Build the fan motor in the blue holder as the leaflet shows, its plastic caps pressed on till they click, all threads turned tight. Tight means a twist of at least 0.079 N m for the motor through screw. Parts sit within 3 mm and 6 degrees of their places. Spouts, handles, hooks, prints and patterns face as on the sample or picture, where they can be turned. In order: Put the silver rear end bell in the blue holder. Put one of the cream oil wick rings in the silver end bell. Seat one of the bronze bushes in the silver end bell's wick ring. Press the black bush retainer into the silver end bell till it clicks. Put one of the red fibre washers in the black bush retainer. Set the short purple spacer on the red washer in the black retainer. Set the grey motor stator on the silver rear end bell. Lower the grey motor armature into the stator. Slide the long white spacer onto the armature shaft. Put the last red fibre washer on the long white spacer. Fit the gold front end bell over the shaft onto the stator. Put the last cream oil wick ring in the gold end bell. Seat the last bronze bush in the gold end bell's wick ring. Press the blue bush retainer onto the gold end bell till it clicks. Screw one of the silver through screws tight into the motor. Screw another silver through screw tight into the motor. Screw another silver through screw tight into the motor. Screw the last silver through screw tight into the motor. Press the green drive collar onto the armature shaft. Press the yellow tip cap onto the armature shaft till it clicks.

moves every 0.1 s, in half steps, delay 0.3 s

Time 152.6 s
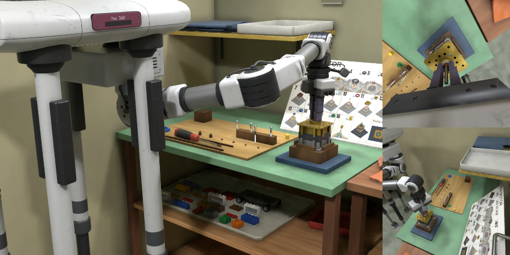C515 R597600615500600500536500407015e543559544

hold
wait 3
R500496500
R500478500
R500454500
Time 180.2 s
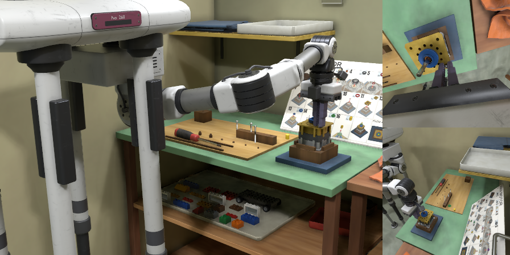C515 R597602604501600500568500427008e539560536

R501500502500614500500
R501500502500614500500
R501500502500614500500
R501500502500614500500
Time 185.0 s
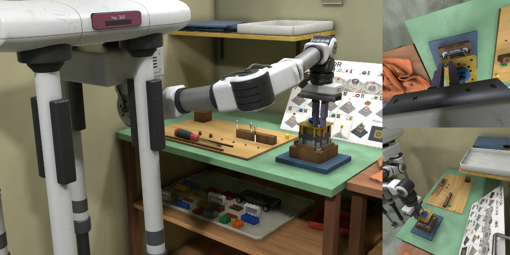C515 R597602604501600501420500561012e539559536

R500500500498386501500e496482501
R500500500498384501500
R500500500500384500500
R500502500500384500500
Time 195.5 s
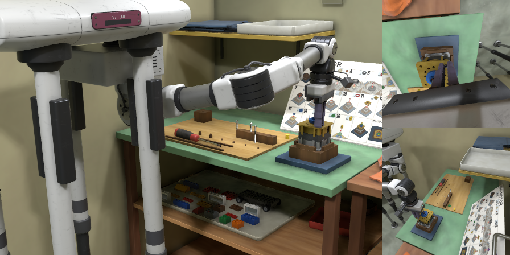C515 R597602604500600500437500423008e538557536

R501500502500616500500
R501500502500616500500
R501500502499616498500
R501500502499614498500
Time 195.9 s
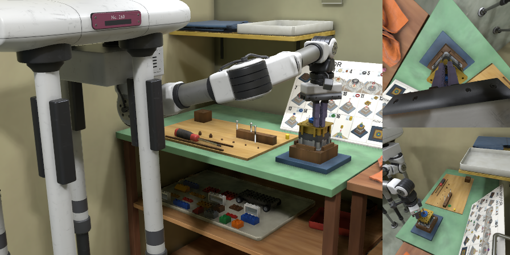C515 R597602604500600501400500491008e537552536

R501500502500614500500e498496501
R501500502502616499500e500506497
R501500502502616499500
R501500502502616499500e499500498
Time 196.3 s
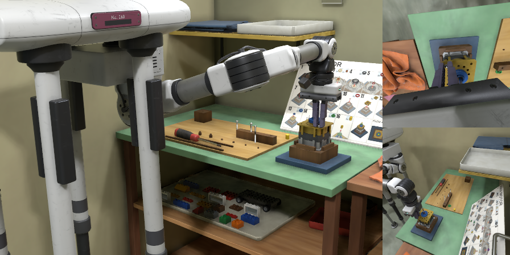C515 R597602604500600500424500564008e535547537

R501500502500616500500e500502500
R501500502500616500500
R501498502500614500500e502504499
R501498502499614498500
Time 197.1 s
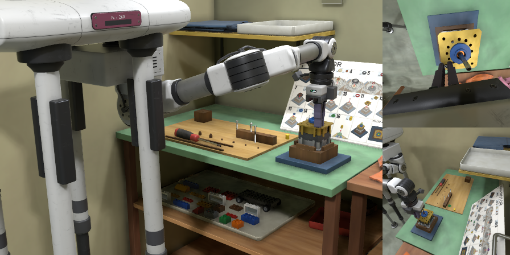C515 R597602604501600500573500569008e535546537

R500498500500616500500
R500498500499608498510
R500500500499570498504
R500500500500522500500
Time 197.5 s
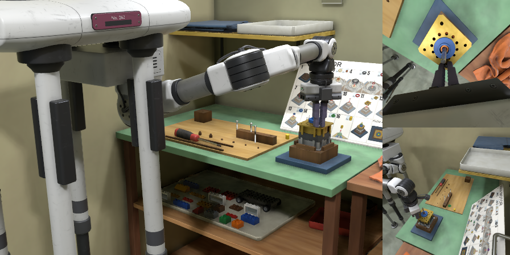C515 R597602604500600500600500496008e535545538

R500500500500462500500
R500500500500416500500
R500502500500390500500
R500502500500384500500e510536490
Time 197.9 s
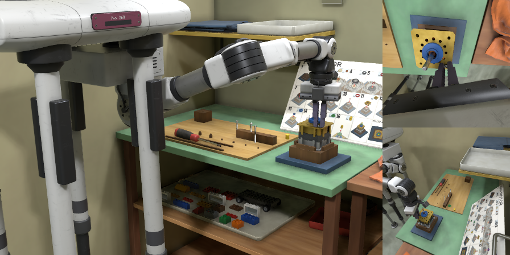C515 R597602604501600500591499459012e534543538

R500500500500384500500
R500500500500384500500
R502500499500384500500
R500500500500384500500
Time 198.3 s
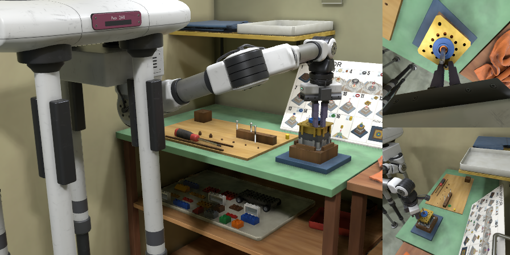C515 R597602604501600500598499521012e535548537

R500500500500384500500
R498500501500384500500
R500500500499386498500
R500500500499386498500
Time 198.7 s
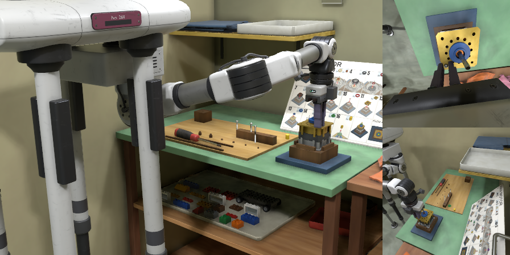C515 R597602604501600500553499585012e537553536

R500500500500384500500
R500500500498384501500
R500502500500384500500
R500500500500384500500e500502500
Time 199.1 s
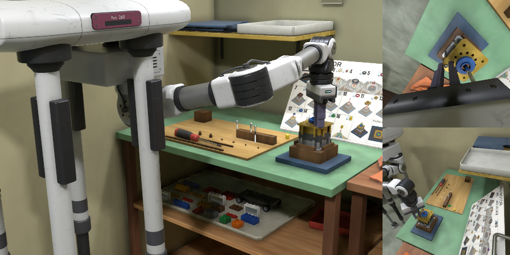C515 R597602604501600500477500597012e538557535

R502500499500384500500e497492500
R500500500500386500500
R500500500500386500500
R500500500500384500500
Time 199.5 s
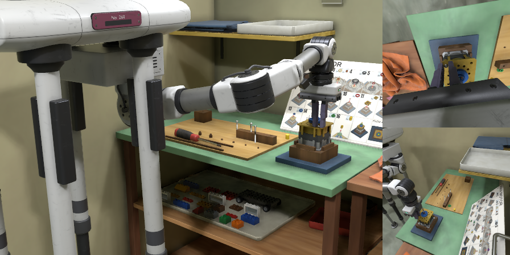C515 R597602604501600501414500551012e538560535

R500500500500384500500e498490501
R500500500498384501500
R499498498499384498500
R500500500500384500500
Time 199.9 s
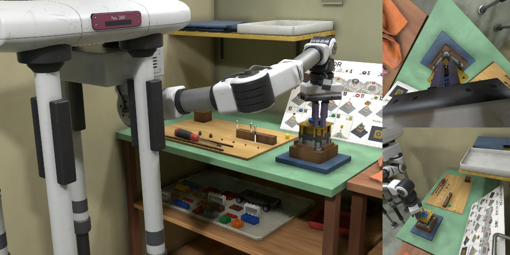C515 R597602604501600501406501465012e539560536

R500502500500384500500e499500498
R500500500498384501500e497482502
R500500500500384500500
R500500500500386500500
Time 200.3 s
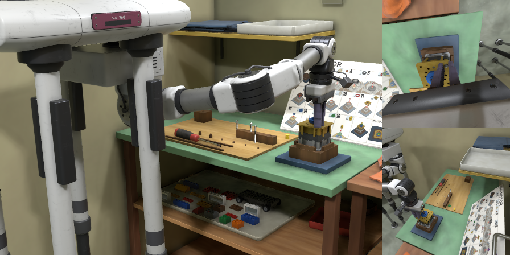C515 R597602604501600500459501409012e539560536

R500500500500386500500
R500500500500392500500
R500500500500428500500
hold
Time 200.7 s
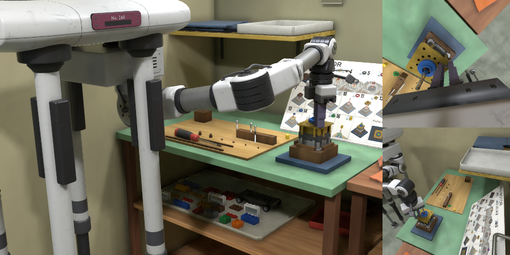C515 R597602604501600500536500407012e539561536

R500500500499494498500
R500500500500500500488
hold
hold
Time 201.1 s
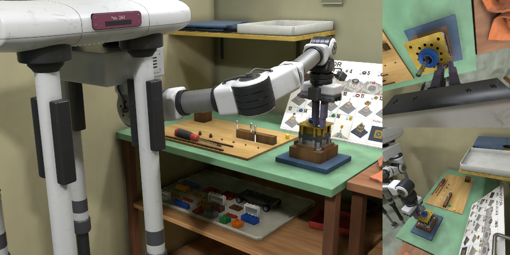C515 R597602604501600500571500429012e539562536

hold
hold
hold
hold
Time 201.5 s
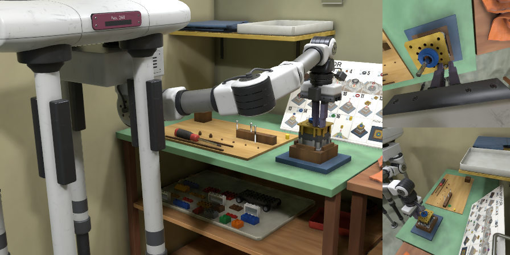C515 R597602604501600500571500429010e539562536

hold
R500500500500544500500
R500500500500588500500
R500500500500614500500
R500500500500614500500e496478501
R500500500500614500500
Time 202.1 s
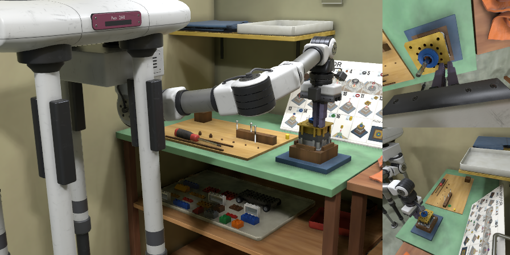C515 R597602604501600500564500423008e539562536

R500500500500616500500
R500500500500616500500
R500500500500616500500
R500500500500616500500
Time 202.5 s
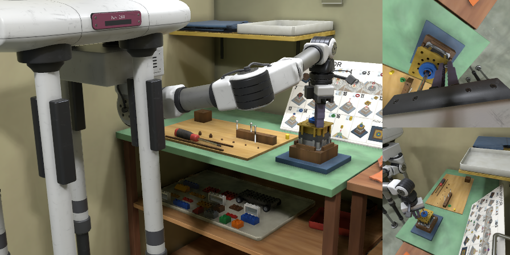C515 R597602604501600500492500400008e538558536

R500500500500616500500
R501500502500616500500
R501500502500616500500
R501500502502614499500
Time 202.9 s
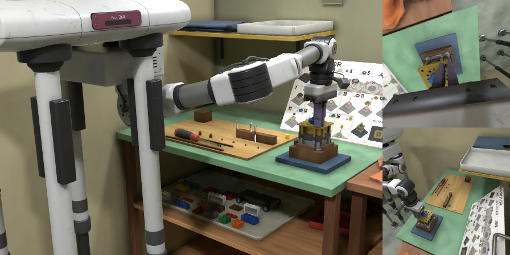C515 R597602604501600500417501444008e537553536

R501500502502614499500
R501500502500616500500e496490501
R501500502500616500500
R501500502500616500500e497490502
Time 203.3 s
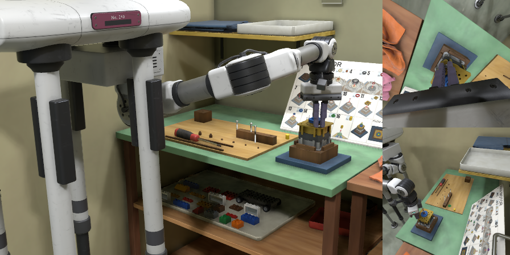C515 R597602604500600501402500520008e535548537

R501500502500616500500e502506499
R501500502500616500500
R501500502499614498500e497494500
R501500502499614498500e502506499
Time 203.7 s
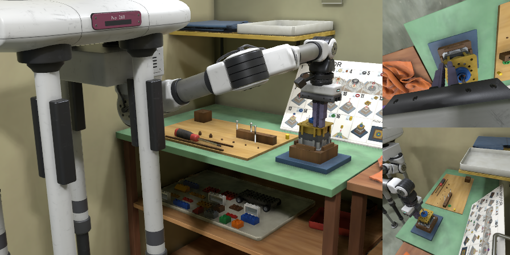C515 R597602604500600500438500578008e535546537

R501500502499616498500
R501500502502616499500
R501500502502616499500e499500498
R500500500502616499500e503510498
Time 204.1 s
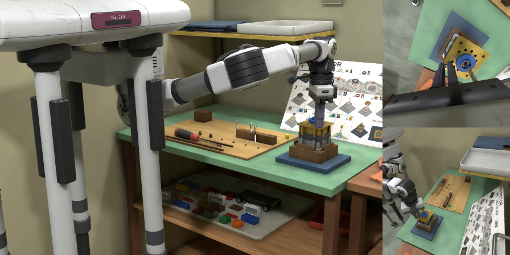C515 R597602604501600500522500598008e535547537

R500498500500616500500
R500498500500616500500e502504499
R500498500500616500500
R501498502500614500500e498496501
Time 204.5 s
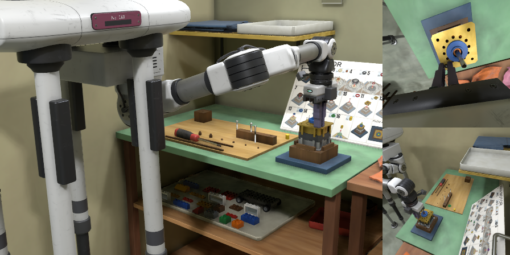C515 R597602604501600500579499561008e535547537

R500498500500608500510
R500500500500572500504
hold
hold
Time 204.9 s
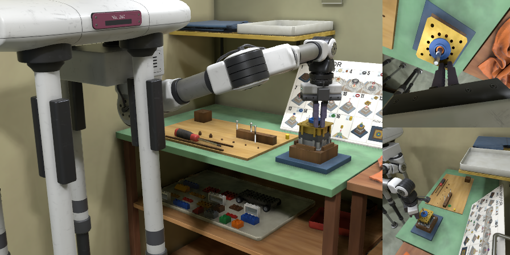C515 R597602604501600500599499486008e535546537

R500500500500492500500
R500500500500456500500
R500500500500416500500
R500500500500390500500
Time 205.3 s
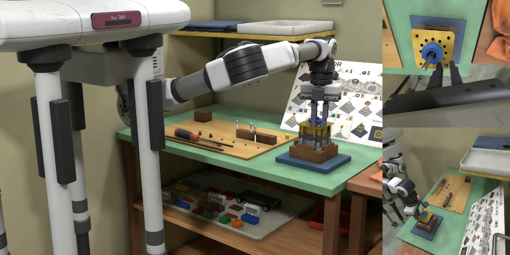C515 R597602604500600500590500456018e535545538

R500500500500384500500
R500500500500384500500
R500500500500384500500
R500502500500384500500
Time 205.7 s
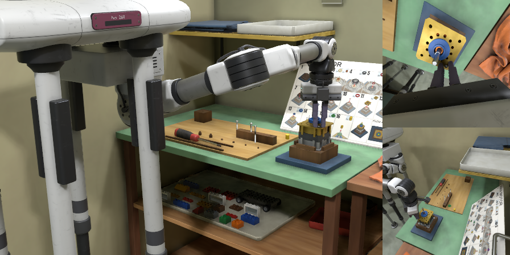C515 R597602604501600500600499502012e535548537

R500500500500384500500
R500500500500386500500
R500500500500386500500
R500502500500384500500
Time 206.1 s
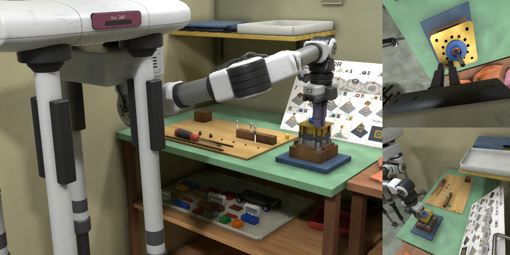C515 R597602604501600500561499579012e537553536

R500500500500384500500
R500500500500384500500
R500500500500384500500
R500500500500384500500
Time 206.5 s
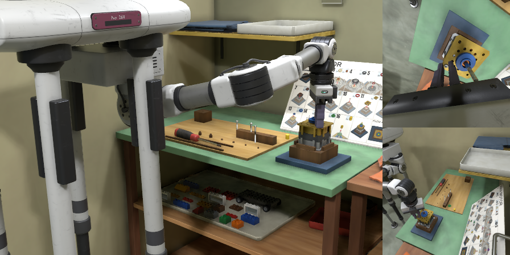C515 R597602604501600501497500600012e538556536

R500500500500384500500e496492498
R500500500500384500500
R500500500500386500500
R500500500500386500500
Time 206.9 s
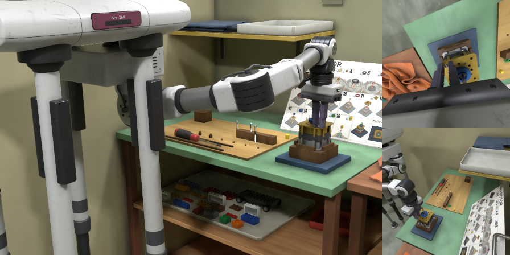C515 R597602604501600500426500567012e539560536

R500500500500384500500e500498500
R500500500500384500500e498488501
R500500500500384500500
R500500500500384500500
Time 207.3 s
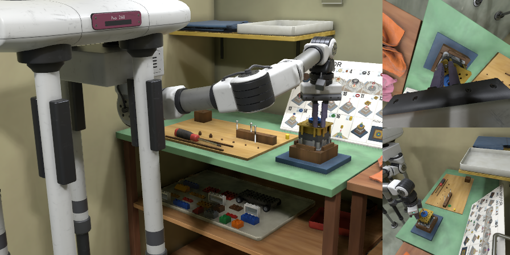C515 R597602604501600500401501485012e539560536

R500500500500384500500
R500500500500384500500e498490501
R500500500500384500500e496482501
R502500499500386500500
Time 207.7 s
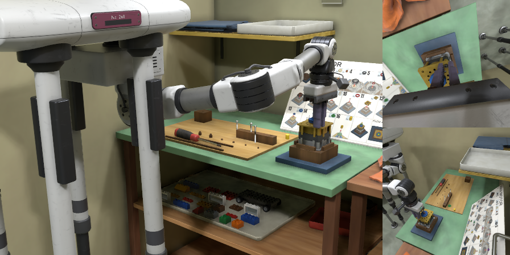C515 R597602604500600500434501425012e539560536

R500500500500386500500
R500500500500384500500
R500500500499390498500
R500500500499428498500
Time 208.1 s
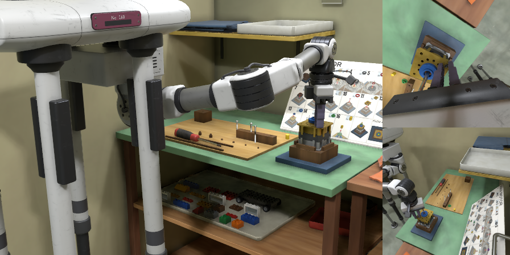C515 R597602604500600500517500401012e539560536

R500500500500470500500
hold
R500500500498500501488
R500500500
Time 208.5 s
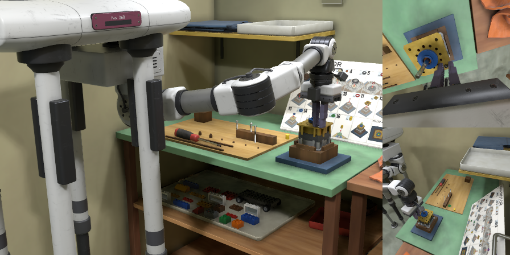C515 R597602604501600500571499429012e539562536

hold
hold
hold
hold
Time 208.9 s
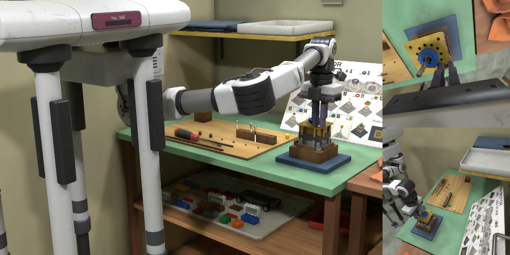C515 R597602604500600500571499430012e539562536

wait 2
R500500500502544499500
R500500500502588499500
R500500500500614500500
R500500500500616500500
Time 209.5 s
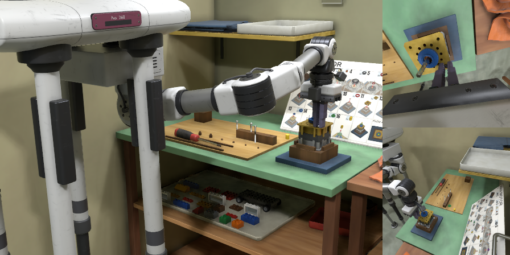C515 R597602604501600500565499424008e539562536

R500500500500616500500
R500500500500616500500
R500500500500616500500
R500500500502616499500
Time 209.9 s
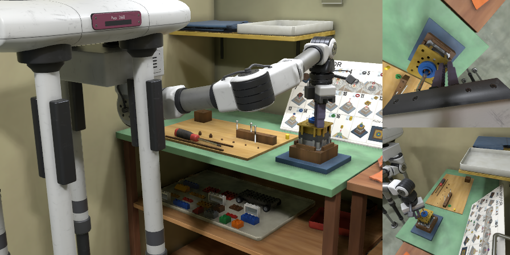C515 R597602604501600500501500400008e539559536

R500500500502616499500
R500500500500616500500
R500500500500616500500
R501500502500616500500
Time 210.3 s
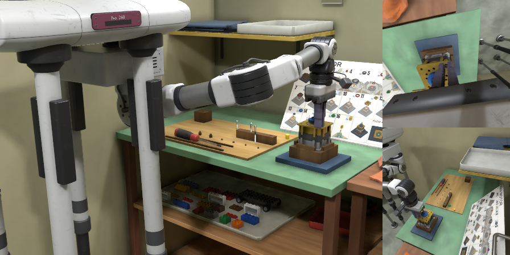C515 R597602604501600500429501429008e538556536

R501500502500614500500
R501500502500614500500
R501500502500616500500
R501500502502618499500e497494500
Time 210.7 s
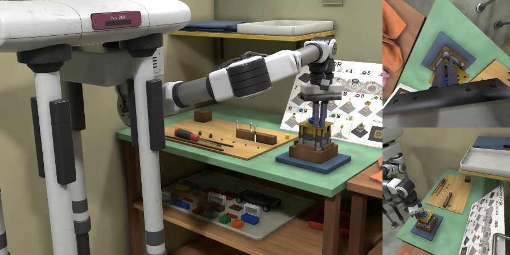C515 R597602604500600500401500510008e536550536

R500500500500618497500
R500500500500616500500e497496500
R500500500500616500500e503504500
R500500500500616500500
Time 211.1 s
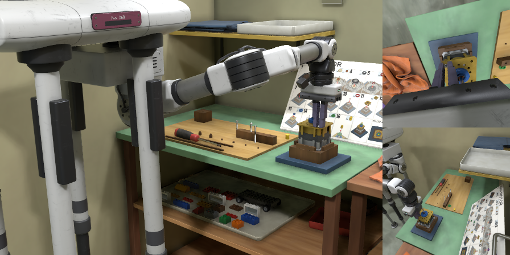C515 R597602604501600501430500572009e535547537

R500500500500618500500e498494501
R498500501500618500500e502506499
R498500501500616500500
R500500503502616499500e498496501
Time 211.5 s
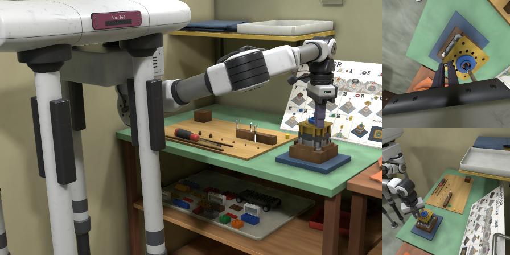C515 R597602604501600500512500599009e535547537

R500500503502616499500e502506499
R501500504503618500500
R502500503503618500500
R502500503502618499500
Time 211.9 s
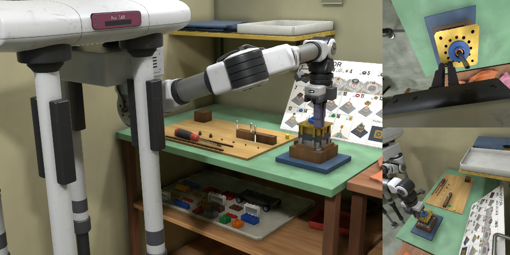C515 R597602604501600499579499561009e535547537

R502500503500616500500e500496503
R501500502500608500500e503506500
R503500500500572500500
R502500499502532499500
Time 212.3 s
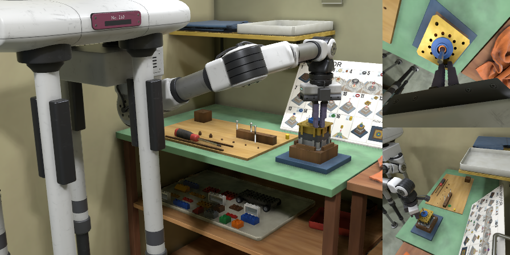C515 R597602604501600500600499496009e534545537

hold
hold
R502500499500500500510
R502500499500500500504
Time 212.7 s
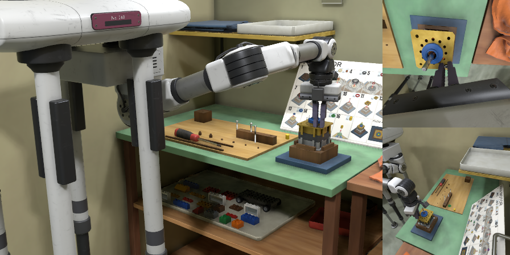C515 R597602604501600500590500456008e534545537

hold
R500498500
R498498501500492500500
R498498501499454498500
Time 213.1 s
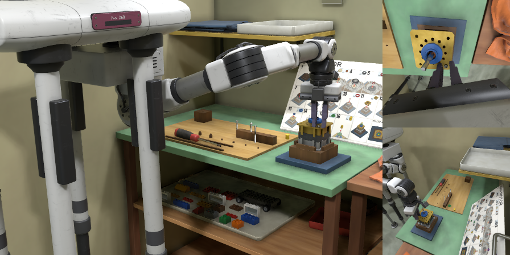C515 R597602604501600500590500455018e534545537

R498500501497412500500
R500500500498386501500
R500502500500380500500
R500502500500378500500
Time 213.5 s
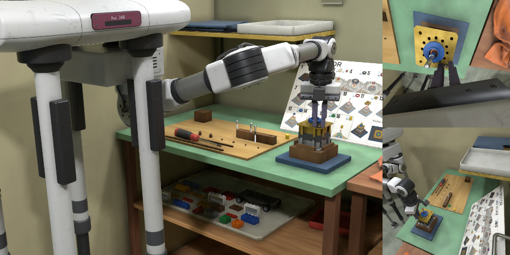C515 R597602604501600500596499474012e535546537

R500500500500386500500e509530495
R500500500500424500500
R502500499500468500500
hold
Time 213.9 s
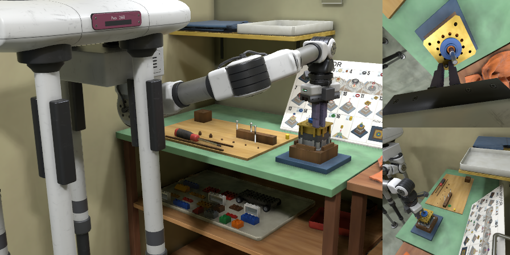C515 R597602604501600500580499560012e537552536

R500498500500500500488
hold
hold
hold
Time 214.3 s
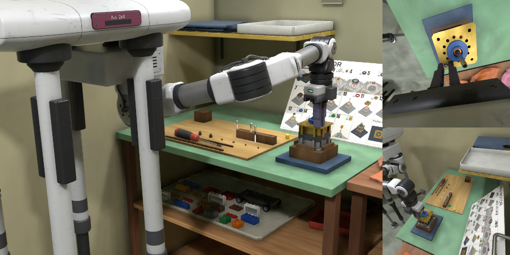C515 R597602604501600500570499571012e537553536

R500500500500508500500
R500500500500546500500
R500500500500582500500
R500500500500568500500
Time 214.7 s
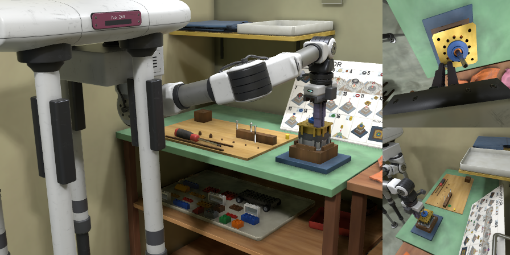C515 R597602604501600500571499570008e537553536

R500500500500532500500
hold
hold
R501500502500500500510
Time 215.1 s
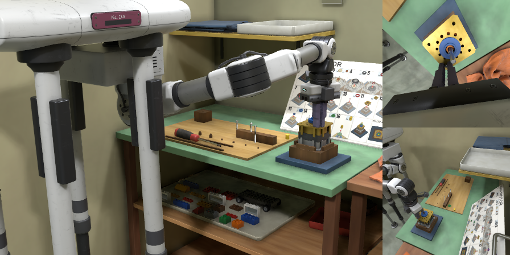C515 R597602604501600500593499537008e536551536

R501500502500500500506
hold
hold
R500498500
R500480500
